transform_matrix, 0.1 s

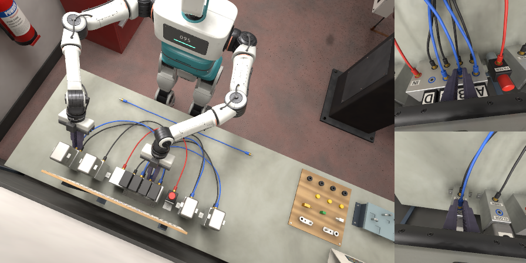R 701 -259 110, 49 0 -87, 0 100 0, 12. L 703 92 110, 48 -2 -88, 3 100 0, 12. Base. Camera 825 212 1241, -33 -1 -94, -37 92 12
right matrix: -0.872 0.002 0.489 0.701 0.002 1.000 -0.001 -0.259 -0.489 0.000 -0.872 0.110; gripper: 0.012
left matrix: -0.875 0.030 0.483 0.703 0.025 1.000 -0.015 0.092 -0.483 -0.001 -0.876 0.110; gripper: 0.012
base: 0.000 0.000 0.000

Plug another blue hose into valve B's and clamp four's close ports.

right matrix: -0.871 0.001 0.491 0.701 0.001 1.000 0.000 -0.260 -0.491 0.001 -0.871 0.111; gripper: 0.027
left matrix: -0.875 0.030 0.484 0.704 0.025 1.000 -0.016 0.092 -0.484 -0.002 -0.875 0.110; gripper: 0.022
base: -0.001 0.000 0.000
